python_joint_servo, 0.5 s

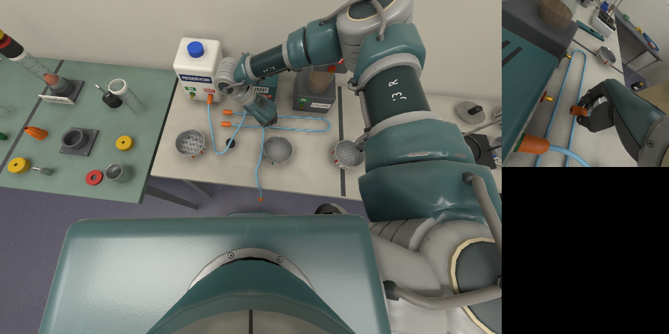R joints 89 9 -124 85 -89 93 4, 478 -57 52, 5 0 -100, -30 -95 -1, 14, tips 14 29 125, 25 57 127, 7 59 125, -10 43 56, -22 42 51. Torso joints 746. Base. Camera 106 -3 639, 31 0 -95, -2 -100 0
arm.servo_j([1.546, 0.160, -2.161, 1.483, -1.545, 1.616, 0.076])
arm.gripper.move(0.014)
arm.move_thumb(0.014, 0.029, 0.125)
arm.move_index(0.025, 0.057, 0.127)
arm.move_middle(0.007, 0.059, 0.125)
arm.move_ring(-0.010, 0.043, 0.056)
arm.move_little(-0.022, 0.042, 0.051)
torso.move(0.746)
base.move(0.000, 0.000, 0.000)

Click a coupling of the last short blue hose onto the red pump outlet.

arm.gripper.move(0.000)
arm.move_thumb(0.017, 0.049, 0.119)
arm.move_index(0.021, 0.046, 0.122)
arm.move_middle(0.006, 0.050, 0.121)
arm.move_ring(-0.010, 0.044, 0.055)
